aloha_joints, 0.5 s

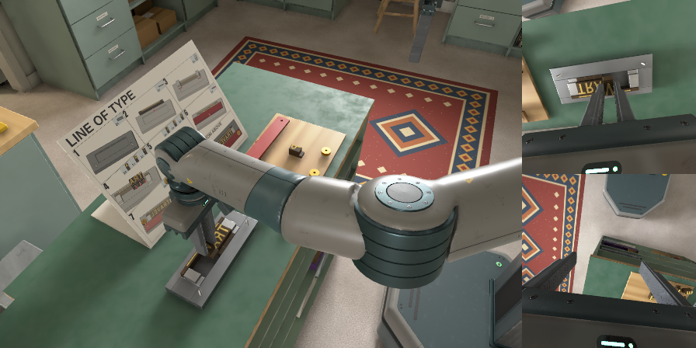R joints 121 42 -104 133 -68 81 -95, 425 -174 1095, 0 0 -100, 0 100 0, 128. L joints 94 44 -107 63 99 -78 11, 731 439 920, 0 0 -100, 12 99 0, 19. Torso joints 714. Camera 450 789 1604, 27 -62 -74, -93 -37 -3
[1.642, 0.763, -1.871, 1.108, 1.729, -1.364, 0.200, 0.15, 2.118, 0.740, -1.819, 2.313, -1.188, 1.407, -1.650, 1.00, 0.714]

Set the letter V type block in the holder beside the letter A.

[1.643, 0.764, -1.870, 1.117, 1.729, -1.365, 0.209, 0.00, 2.118, 0.740, -1.819, 2.314, -1.188, 1.407, -1.650, 1.00, 0.714]
